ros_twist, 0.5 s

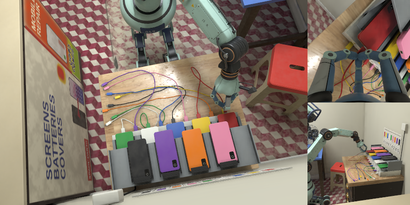R 647 205 84, 52 -10 -85, 27 -92 28, 0, tips 0 -11 133, 7 2 132, -6 3 135. Base. Camera 867 -41 1054, -28 -2 -96, 17 98 -7

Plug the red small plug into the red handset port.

twist: {linear: {x: 0.007, y: 0.000, z: 0.000}, angular: {x: 0.00, y: 0.00, z: 0.00}}
gripper: {position: 0.000}
thumb: {thumb_x: 0.000, thumb_y: 0.000, thumb_z: 0.000}
index: {index_x: 0.000, index_y: 0.000, index_z: 0.000}
middle: {middle_x: 0.000, middle_y: 0.000, middle_z: 0.000}
cmd_vel: {linear: {x: -0.001, y: 0.000}, angular: {z: 0.001}}
